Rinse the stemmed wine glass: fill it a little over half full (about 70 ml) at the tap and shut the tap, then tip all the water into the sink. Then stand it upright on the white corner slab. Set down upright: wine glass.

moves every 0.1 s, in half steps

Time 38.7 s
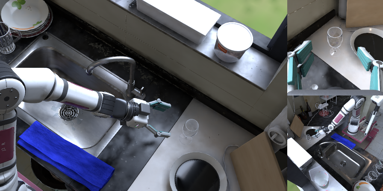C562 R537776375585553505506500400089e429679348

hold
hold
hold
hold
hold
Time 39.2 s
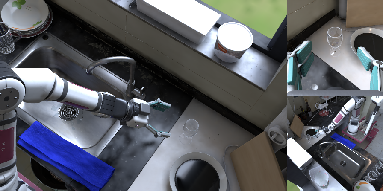C562 R537776375585553505506500400089e429679348

hold
hold
hold
hold
hold
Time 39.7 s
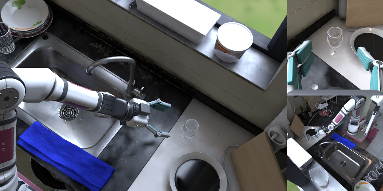C562 R537776375585553505506500400089e429679348

done
